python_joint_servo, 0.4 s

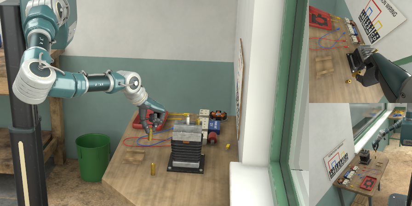R joints 12 69 -41 123 50 -44 12, 408 -199 165, 0 -1 -100, 79 61 -1, 1, tips 15 35 124, 17 58 126, 7 44 64, -10 41 57, -21 40 52. Torso joints 876. Base. Camera 474 -1678 829, -3 93 -36, 100 4 0
arm.servo_j([0.207, 1.212, -0.707, 2.149, 0.865, -0.763, 0.204])
arm.gripper.move(0.001)
arm.move_thumb(0.015, 0.035, 0.124)
arm.move_index(0.017, 0.058, 0.126)
arm.move_middle(0.007, 0.044, 0.064)
arm.move_ring(-0.010, 0.041, 0.057)
arm.move_little(-0.021, 0.040, 0.052)
torso.move(0.876)
base.move(0.000, 0.000, 0.000)

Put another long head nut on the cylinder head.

arm.servo_j([0.614, 1.010, -0.802, 1.869, 1.566, -1.136, -0.834])
arm.gripper.move(0.000)
arm.move_thumb(0.017, 0.050, 0.118)
arm.move_index(0.019, 0.041, 0.119)
arm.move_middle(0.007, 0.045, 0.063)
arm.move_ring(-0.010, 0.043, 0.056)
arm.move_little(-0.021, 0.042, 0.051)
torso.move(0.875)
